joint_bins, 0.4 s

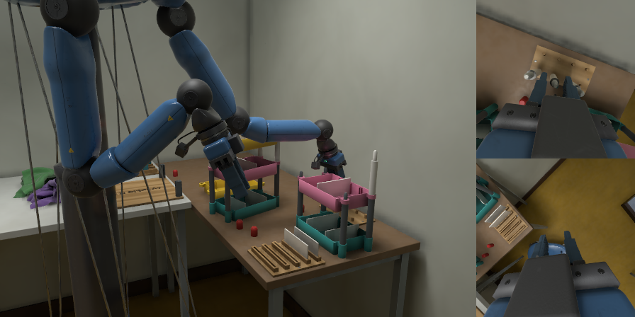R joints -15 -7 139 0 -106 0, 420 -124 324, 42 12 -90, 26 -97 0, 34. L joints 38 23 64 -8 -65 20, 523 592 131, 23 34 -91, 82 -57 0, 34. Torso joints 820. Base. Camera 746 -944 636, -36 89 -27, 93 37 -1

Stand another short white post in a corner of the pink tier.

128 128 128 128 128 128 93 128 128 129 128 128 128 1 128 128 128 128
